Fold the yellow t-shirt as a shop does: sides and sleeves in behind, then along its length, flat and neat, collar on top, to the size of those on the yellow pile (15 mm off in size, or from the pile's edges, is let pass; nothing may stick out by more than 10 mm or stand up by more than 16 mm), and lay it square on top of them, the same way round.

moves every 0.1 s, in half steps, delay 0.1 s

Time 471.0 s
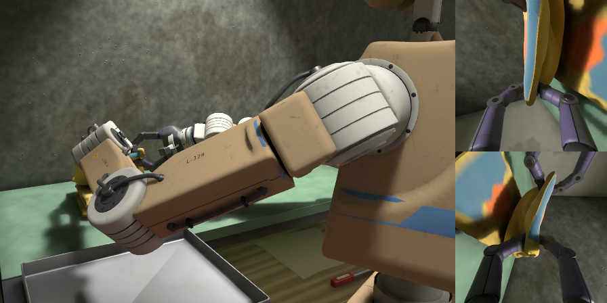C515 R441571500409533527469405510005t500489645i500511645e562558492 L415569484453535581518594470004t500511645i500490646e469557375

R510508490499500496500 L509508489
R511510487 L509510486497500500500
R512512486499500498500 L511514485
R511512485499500498500 L511514485497502500500
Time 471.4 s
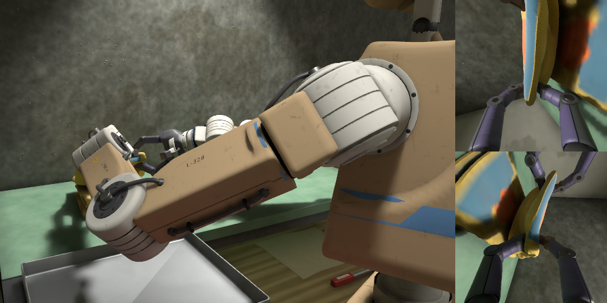C515 R442573497410535527467406510005t500489645i500511645e563559491 L416572481453536580518593469004t500511645i500490646e469558373

R512512486499500496500 L510512483496502498500
R511510487 L510512483
R509508489499500498500 L509510486497500500500
R509508489499500498500 L508508487
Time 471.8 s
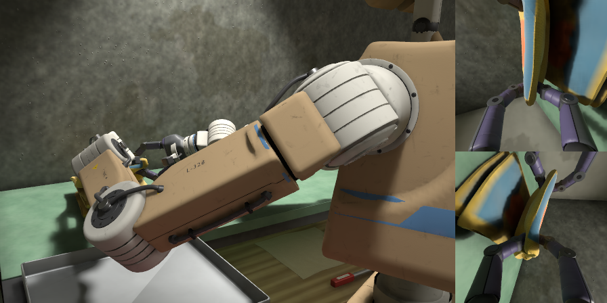C515 R444576494411537527465407511005t500489645i500511645e563561490 L418576478454538580519592467004t500511645i500490646e469560369

R509506489500500497500 L509506489497500500500
R509504489500500497500 L507506490
R509504489499500498500 L507506490497500500500
R509504489499500498500 L509506489
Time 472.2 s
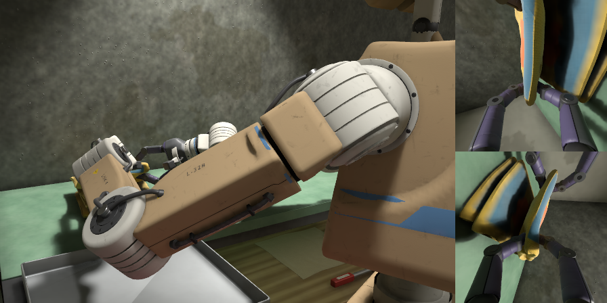C515 R445578492412539526463408511005t500489645i500511645e564562489 L419578476454540579519592465004t500511645i500490646e469561367

R509504489499500498500 L508504487499500498500
R507504490499500498500 L506504488498500497500
R509504491499500498500 L507504490
R507504492499500496500 L507502492497502500500
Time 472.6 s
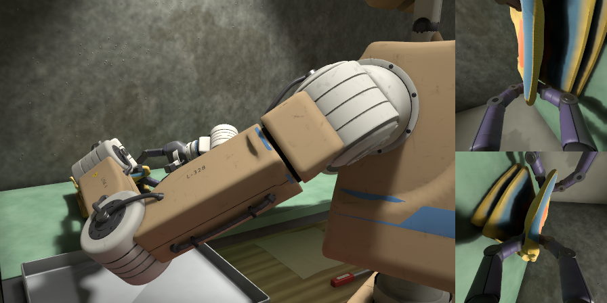C515 R446580490412540526462408512005t500489645i500511645e564563488 L420580473454542579521591464004t500511645i500490645e470561365

R507500492 L505500494
R506498495 L504500495497500500500
R506500498499500498500
L504496499
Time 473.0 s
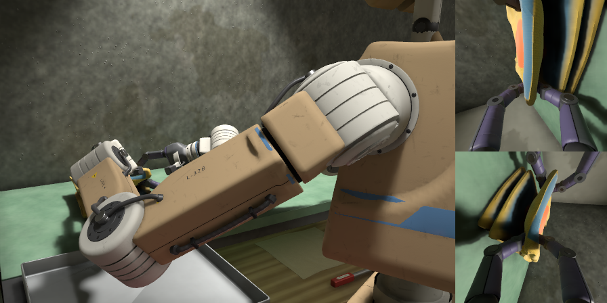C515 R447581488413542526460409512005t500489645i500511645e564564488 L421581472455543578521590462004t500511645i500490645e470561364

hold
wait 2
L502498499
R503496498
R505498496 L503498498
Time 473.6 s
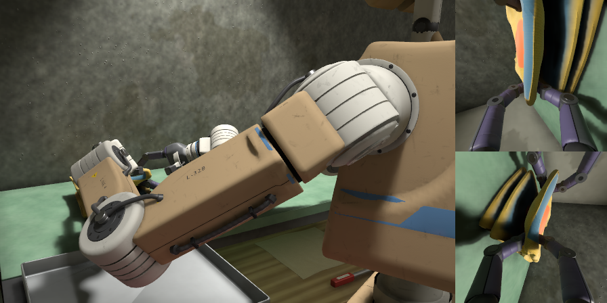C515 R447581488413542526460409512005t500489645i500511645e564564488 L421581472455544578521590462004t500511645i500490645e470561364

R505498494 L503498498
R505498494 L503500498
R505498494 L503500498
R505500496 L503498498
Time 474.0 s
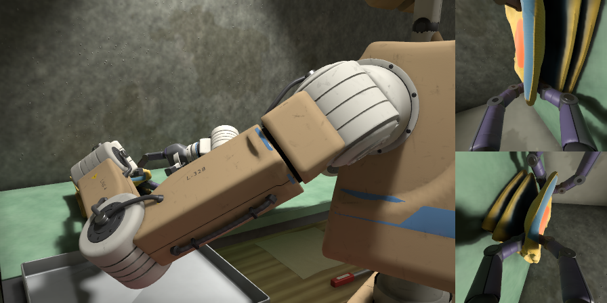C515 R447581487413542526460409512005t500489645i500511645e564564487 L421581471455544578521590462004t500511645i500490645e470562363

hold
R504496499
R504496499
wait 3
R503494500t500510495i500484493 L503494500t500489495i500516493
R503492500t500504498i500492497 L501492502t500496497i500508496
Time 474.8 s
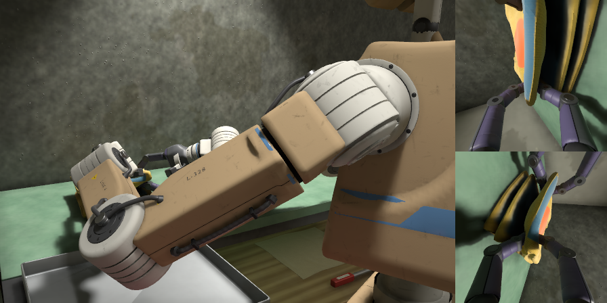C515 R447582486413542526460409512005t500489645i500511645e564564487 L421581471455544578521590462004t500511645i500490645e470562363

R502490499t500494500i500504500 L501492502t500506500i500495500
R500490500t500489501i500511501 L502492503t500511501i500488501
R501490502t500489501i500512501 L502490503t500511501i500487502
R503490500 L502490503
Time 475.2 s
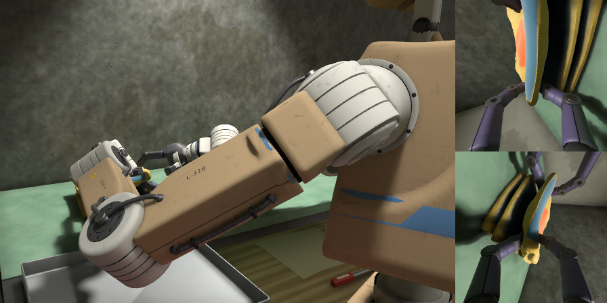C515 R447581486413542526460409512015t500483645i500515646e564564487 L421581472455544578521590462014t500517645i500486645e469561363

R503490500t500498500i500504500 L503490500t500502500i500496500
R501490502i500501500 L503492500i500499500
R503492500t500501500i500499500 L502494499
R509496499 L502496496
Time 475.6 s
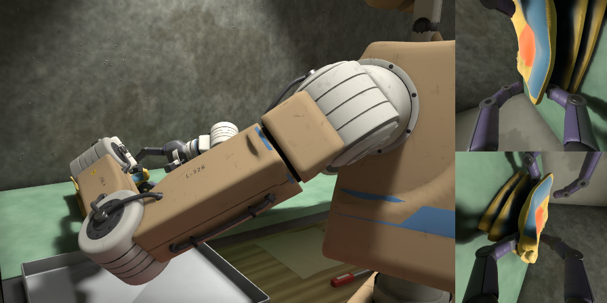C515 R447579487413542526460409512030t500477646i500523646e564563487 L421579472455544578521590462029t500523646i500478647e469561364

R513498498 L501496492
R515498497 L502496489
R518498497 L501496484
R521496495 L501496482
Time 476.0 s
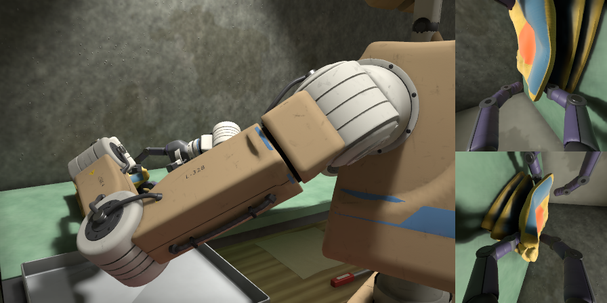C515 R448579486413542526459409512028t500477646i500522646e565564488 L420579471455544578521590462029t500523646i500478647e469561363

R524496495 L502496479
R524498495 L502498479
R522498493 L502498479
R524498495 L500496480
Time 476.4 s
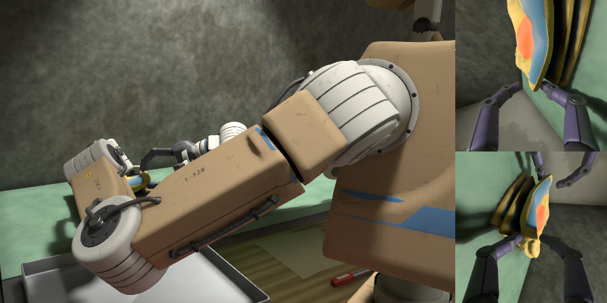C515 R453579485413542526459409512028t500477646i500522646e568567490 L420579466455544578521590462029t500523646i500478647e469561359

R524498495 L500498480
R521498495e509504513 L501498482
R519498496e507502512 L501496484
R515496497e506502505 L501496487
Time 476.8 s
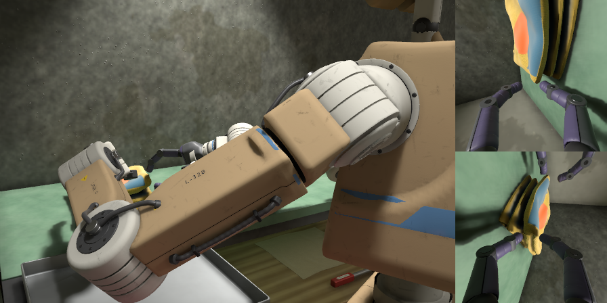C515 R457580484413542526459409512028t500477646i500522646e570569492 L420580462455544578521590462029t500523646i500478647e469561354

R512496499 L502496489
R509496499 L502496493
L503498498
hold
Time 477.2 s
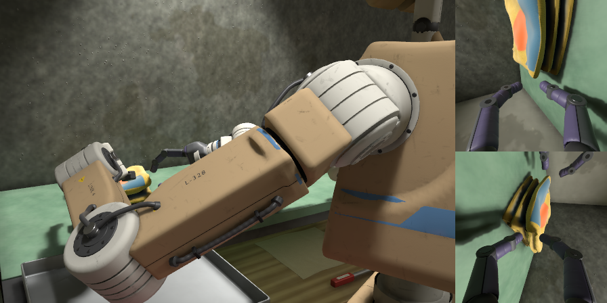C515 R459579483413542526459409512028t500477646i500522646e572569493 L420579460455544578521590462029t500523646i500478647e469561352

hold
R503496500
hold
Re495482521
Re489460543
Re487450547
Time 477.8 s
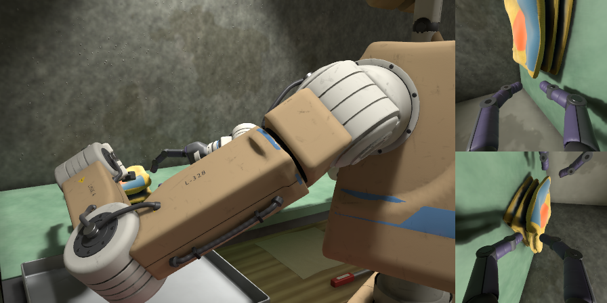C515 R459579483413542526460409512028t500477646i500522646e571568495 L420580459455544578521590462029t500523646i500478647e469561352

Re484446539
Re484444532
Re482440526
Re480440520
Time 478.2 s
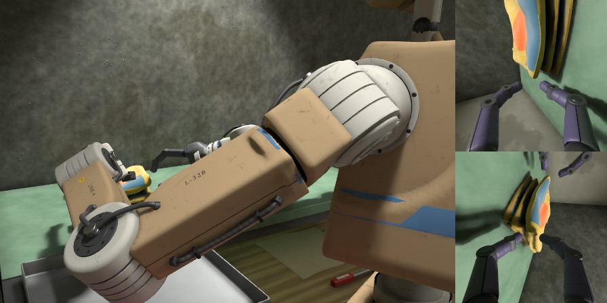C515 R459579483413542526460409512028t500477646i500522646e568556505 L420580460455544578521590462029t500523646i500478647e469561352

Re478436514
R504496499496500501500e480444507 L502494499500498497500
R504488499487506502500e491474501 L502486499506494488500
R504480499478510504500e500506497 L503480498509488481500
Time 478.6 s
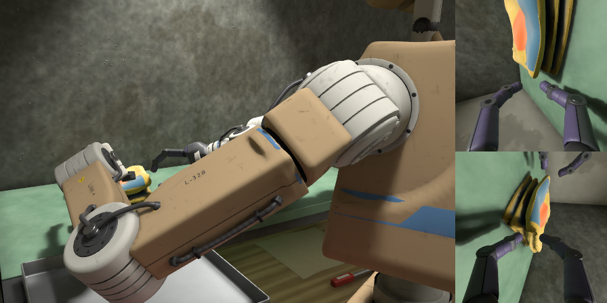C515 R459579483413541526461409513028t500477646i500522646e564542508 L419579459455544578522590462029t500523646i500478647e469560352

R504470499475512506500e502514496 L503470498511486477500
R506464498476514508500e502514496 L502462496511486477500
R506462498476514508500e501514494 L502460496511486477500
R506462498476512508500 L502460496511486477500
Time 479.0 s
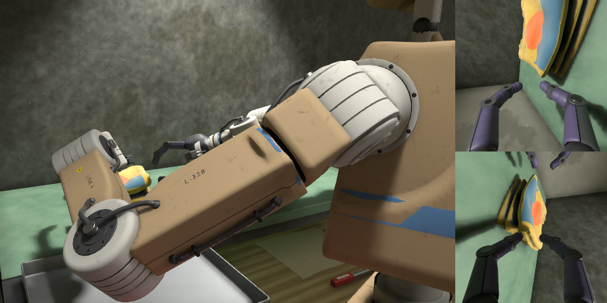C515 R460574483413542526466411531028t500477646i500522646e564544508 L419574459455545577539588472029t500523646i500478647e468560354

R504468499476512508500 L502466499509486479500
R504474499476514508500 L502474499511486477500
R503484500476514508500 L503484500511486477500
R500488500474514509500 L504488502511486477500
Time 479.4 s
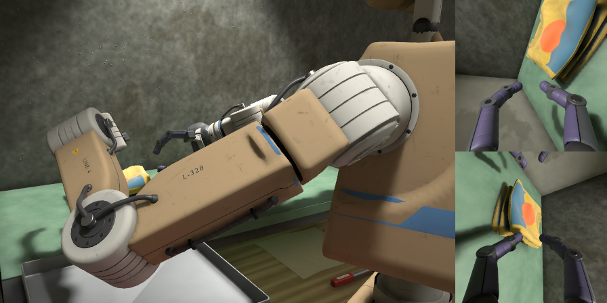C515 R460568483414543527474417550028t500477646i500522646e565548507 L419568458454546576556581484029t500523646i500478647e467558356

R497492500476514508500 L505490506511486477500
R494492499476514508500 L507492510512486476500
R492494499473514507500 L507492510512486476500
R491492501473514507500 L508492511511486477500
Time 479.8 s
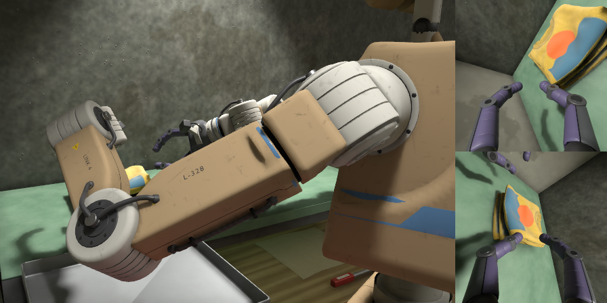C515 R459566483414544527485428567028t500477646i500522646e564551504 L420566459455548575571571498029t500523646i500478647e467558360

R490492500474514509500 L509492513511484477500e499496523
R488492501474514509500 L511492515511484477500
R487494499474514509500 L511492515512486476500
R487496499474514509500 L511492515512486476500
